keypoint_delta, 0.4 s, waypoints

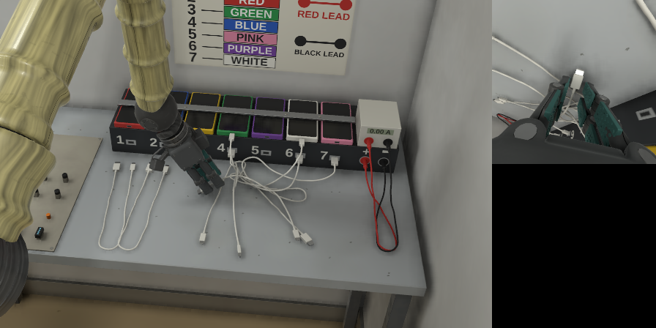R -54 937 1065, 46 88 11, -24 0 97, 26. Base. Camera 974, 2 64 77, 100 -3 0

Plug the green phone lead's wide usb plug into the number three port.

R498509498505498502504498502 B500500500
